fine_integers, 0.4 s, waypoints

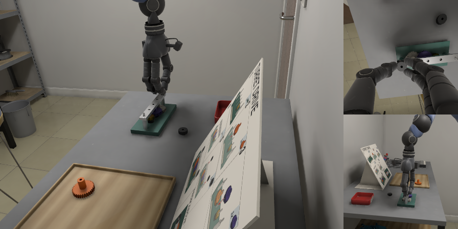R 764 84 905, 1 -1 -100, -51 -86 0, 15, tips 0 -20 177, 15 17 178, -15 18 178. Base. Camera 795 -805 1282, -1 88 -48, 100 -4 -8
76360,8430,90470,30255,-8312,109,1502,0,-1970,17693,1517,1721,17776,-1517,1844,17774,0,0,0

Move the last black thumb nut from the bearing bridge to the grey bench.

76040,8445,90506,30832,5826,56,4,0,-363,17081,1517,849,17458,-1517,828,17424,-4,-2,-1
